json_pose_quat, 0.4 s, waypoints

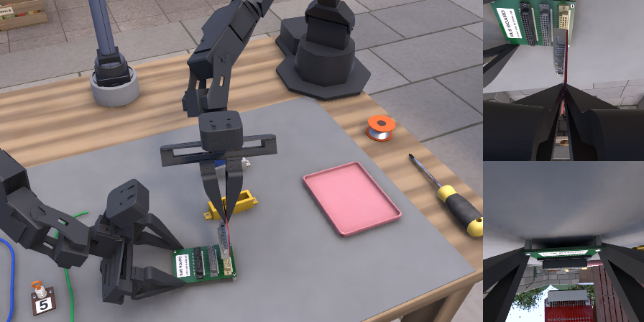R 490 40 17, 12 81 -57, -99 15 0, 59. L 497 113 108, 58 -7 -81, 15 99 2, 0. Camera 887 15 583, -70 22 -68, 29 96 0
{"right": {"position": [0.490, 0.040, 0.017], "rotation": [0.351, -0.577, 0.673, 0.302], "gripper": 0.059}, "left": {"position": [0.497, 0.113, 0.108], "rotation": [0.309, 0.073, 0.948, -0.015], "gripper": 0.000}}

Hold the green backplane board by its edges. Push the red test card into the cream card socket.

{"right": {"position": [0.491, 0.041, 0.017], "rotation": [0.346, -0.582, 0.672, 0.300], "gripper": 0.050}, "left": {"position": [0.498, 0.115, 0.092], "rotation": [0.310, 0.070, 0.948, -0.014]}}
